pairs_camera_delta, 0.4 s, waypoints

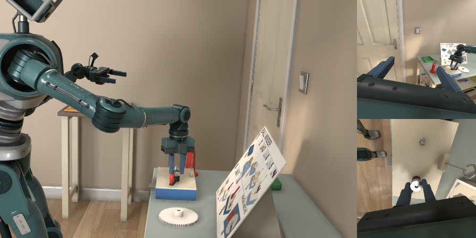R -7 185 1435, -5 98 22, 93 -3 37, 29. L -279 -193 1870, 95 18 -25, -29 35 -89, 110. Base. Camera 1363, 5 -98 -21

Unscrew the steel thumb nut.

R: position x=-1 y=+1 z=+0 rotation rx=+2.6 ry=-48.2 rz=-10.8 grip=-13 | L: position x=+0 y=+0 z=+0 | base forward=+0 left=+0 turn_left=+0.0
